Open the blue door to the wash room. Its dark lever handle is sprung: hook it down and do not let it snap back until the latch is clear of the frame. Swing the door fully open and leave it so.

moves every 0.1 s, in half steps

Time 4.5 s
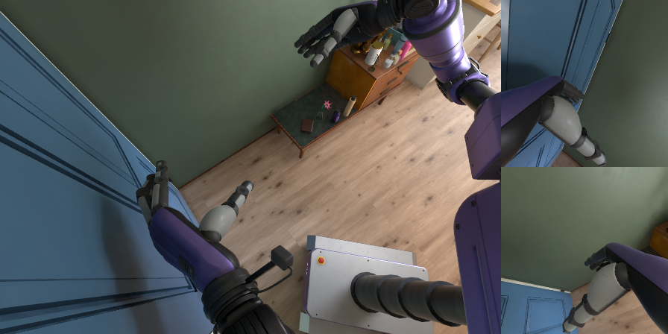C566 R548659429423553466489543590168t526482716i537682718m507683719r478684713l451681680e699691416 L471630298507551586597516483168t526518716i537318718m507317719r478316713l451319680e529696163

R504498500 L503498498
Rt512507502i500506498m500502500
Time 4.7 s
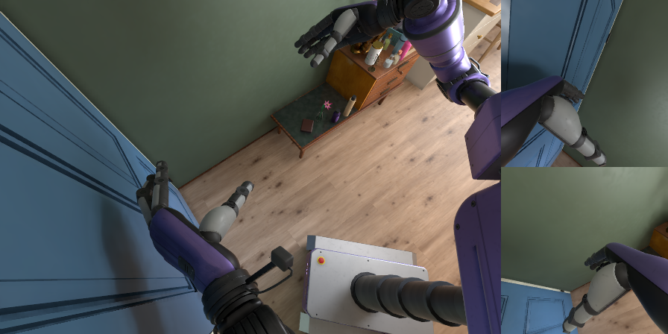C566 R548659429423553466489543590168t527482716i537683718m507683719r478684713l451681680e699691415 L471630298507551586597516483168t526518716i537318718m507317719r478316713l451319680e529696162

Rt564546501i503526488m500516498r499507498l500501499
R502498499t600598476i506549471m500540492r498521493l495508495
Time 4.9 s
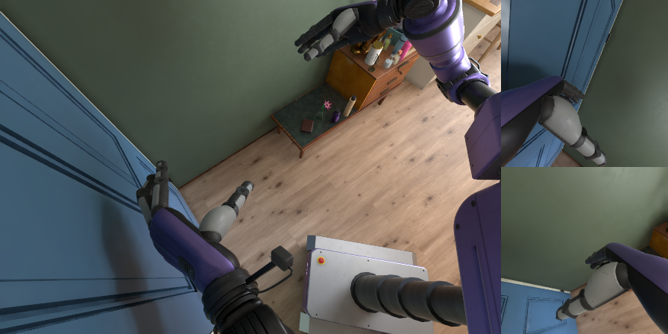C566 R548659429423553466490543590161t574510720i538698712m507695718r478689712l451679681e699691415 L471630298507551585597516483168t526518716i537318718m507317719r478316713l451319680e529696162

Rt583639440i509557458m501559479r494551475l489518487
Rt512644419i507540468m501561465r493550471l482532473
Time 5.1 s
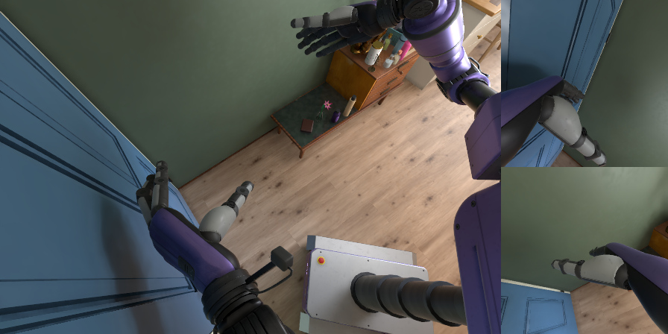C566 R548659429422553466490543590103t638608675i544735687m507739704r474725696l444690674e699690416 L471630298507551585597516483168t526518716i537318718m507317719r478316713l451319680e529696162

Rt466600439i504519481m501532478r494539470l484528474
Rt468545472i501508491m500517484r497516486l490515484
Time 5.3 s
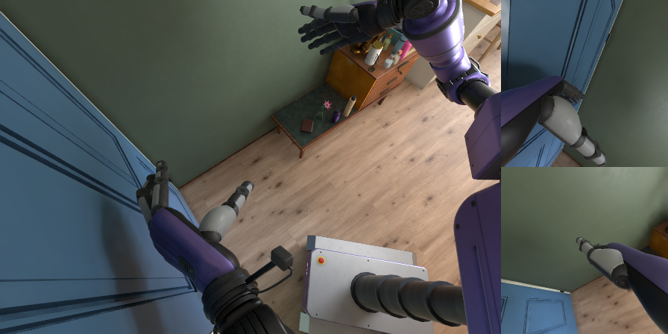C566 R548659429422553466490543590052t608674634i546744679m508761687r470748677l433710656e699690416 L471630298507551585597516483168t526518716i537318718m507317719r478316713l451319680e529696162

Rt486511494i500500499m500505495l496505494
Rt501499501i498471515m500484511r501492507l499503496
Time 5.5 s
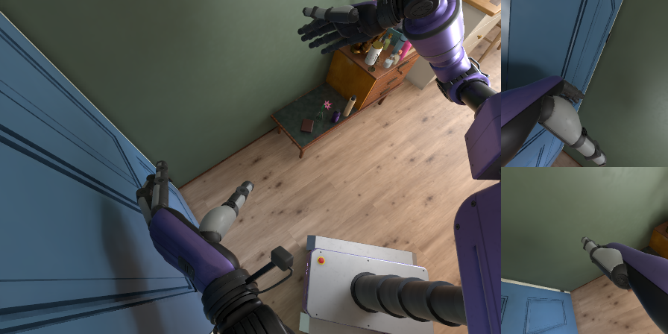C566 R548659429423553466490543590048t603678632i546741682m508764683r469750676l431712653e699691416 L471630298507551585597516483168t526518716i537318718m507317719r478316713l451319680e529696162

Rt506494505i496429518m500437528r503458524l503483511
Rt505493506i495411501m500410515r506418521l509446522
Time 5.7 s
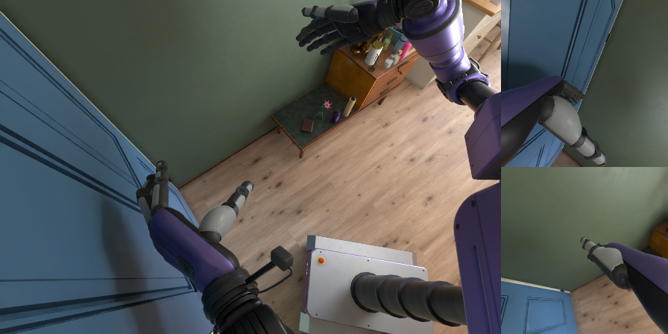C566 R548659429423553465489543590001t607674636i542685699m508717708r472718695l433700663e699691416 L471630298507551585597516483168t526518716i537318718m507317719r478316713l451319680e529696162

Rt506492505i497436485m501419494r505418503l512421509
Rt507495501m501453489r503442488l509438494
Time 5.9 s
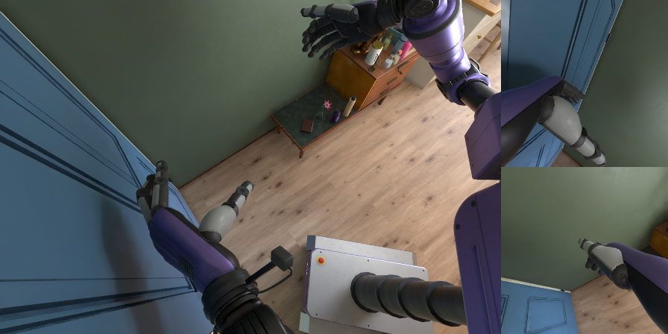C566 R548659429423553465489543590000t609670639i540644686m508661699r476657694l442640670e699691415 L471630298507551585597516483168t526518716i537318718m507317719r478316713l451319680e529696162

Rt505497500r501474490l504469490
Rt502498501m500491497r501488495
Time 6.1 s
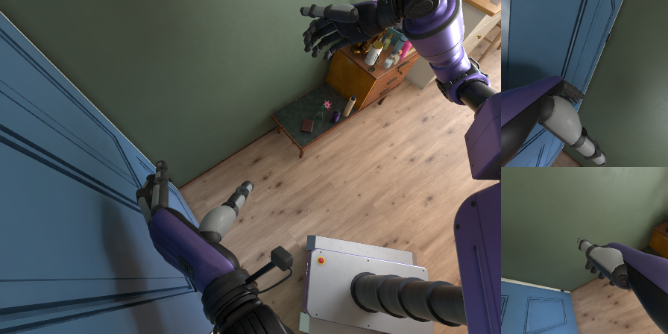C566 R548659429423553465489543590000t613668638i540641684m509651698r476642688l444624664e699691416 L471630298507551585597516483168t526518716i537318718m507317719r478316713l451319680e529696162

Rr501494496l500495495
R490502490502498503500 L513496502502502499500e495496487
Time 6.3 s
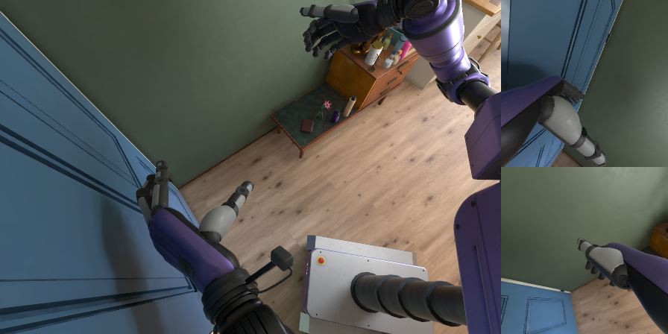C566 R548659429423553465489543590000t613667639i540641684m509648695r477638685l444621660e699691416 L471630298507551586597516483168t526518716i537318718m507317719r478316713l451319680e529696162

R469508474504494507500 L528494505503506494500e486488471
R450516457506490510500l500499500 L543492503504508491500e477478456
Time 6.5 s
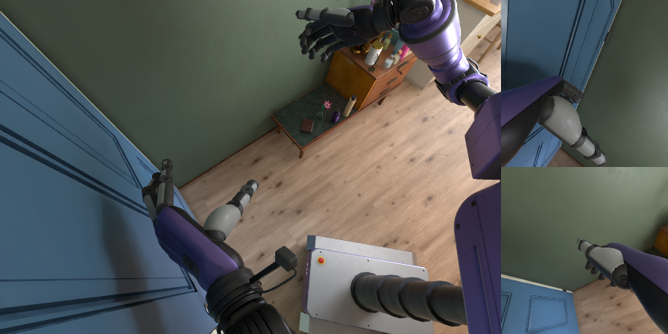C566 R543660425422552464485541590000t613667639i540641684m509648694r477637685l444620659e698691415 L474629299508551586597515482168t526519716i537318718m507317719r478316713l451319680e528695161

R509496504500502500500 L498496497500500500500
L497504499
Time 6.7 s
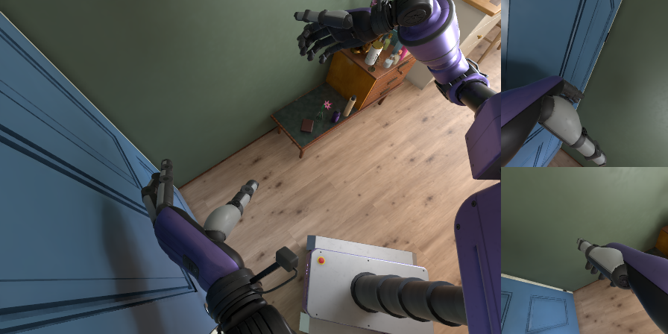C566 R546660427422552466488541590000t613667639i540640684m509647694r477637685l444620659e698691415 L474630299509551586597514482168t526519716i537318718m507317719r478316713l451319680e528695161

R520490511
L501498497
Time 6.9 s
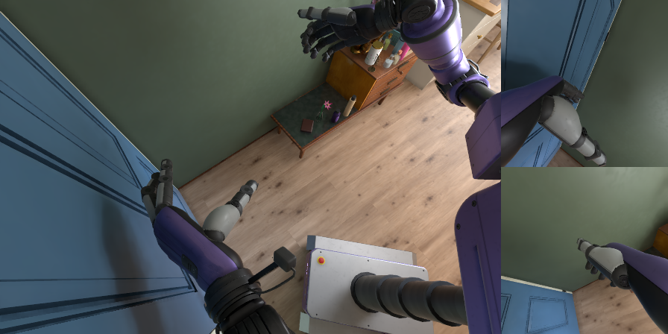C566 R546660427422552465487541590000t613667639i540640684m509647694r477637685l444620659e699692415 L474630299509551586597514481168t526519716i537318718m507317719r478316713l451319680e528695160

hold
L499500498
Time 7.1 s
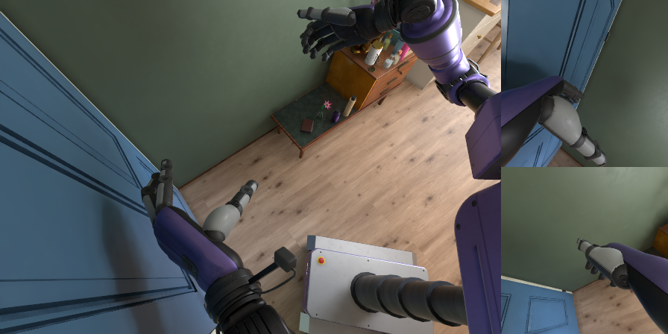C566 R546660427422552465487541590000t613667639i540640684m509647694r477637685l444620659e698692415 L474629299509551586597514482168t526519716i537318718m507317719r478316713l451319680e528695160

L499500498e509510516
Le516516528
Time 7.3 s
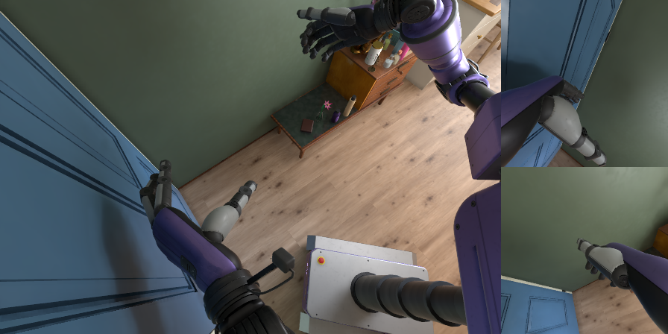C566 R546660427422552465487541590000t613667639i540640684m509647694r477637685l444620659e698692415 L473630299509551586597514482168t526519716i537318718m507317719r478316713l451319680e529696162

Le517514529
hold
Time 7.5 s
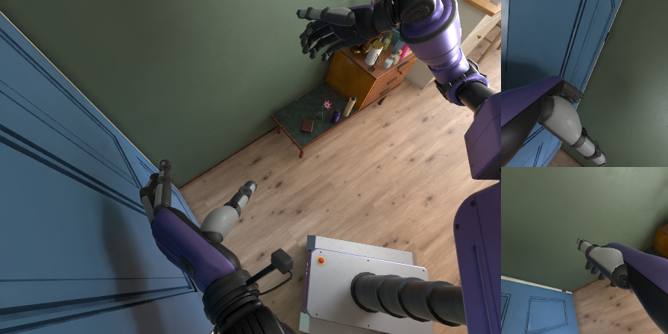C566 R546660427422552465487541590000t613667639i540640684m509647694r477637685l444620659e698692415 L473630299509551586597514481168t526519716i537318718m507317719r478316713l451319680e531698165

hold
hold
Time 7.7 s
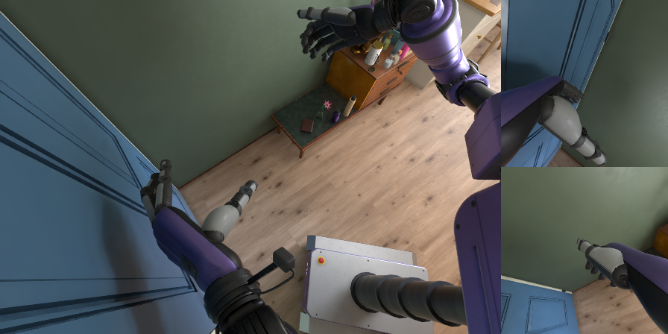C566 R546660427422552465487541590000t613667639i540640684m509647694r477637685l444620659e698692415 L473630299509551586597514482168t526519716i537318718m507317719r478316713l451319680e531698166

hold
R483504482502496503500 L517502502499504498500e490494478
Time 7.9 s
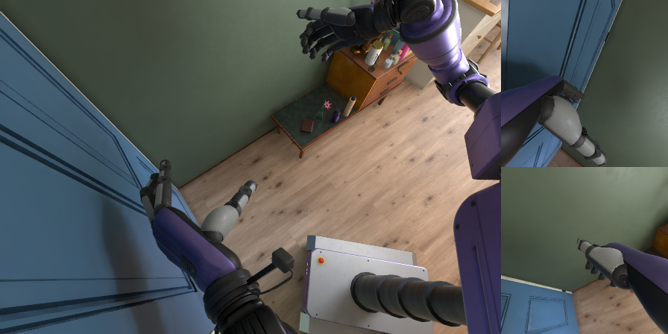C566 R545660427422552465487541590000t613667639i540640684m509647694r477637685l444620659e698692415 L474630299509551586597514481168t526519716i537318718m507317719r478316713l451319680e531698166

R463512464507492508500 L533506504501506497500e481486455
R446522446511492512500 L542510506500510496500e475480441
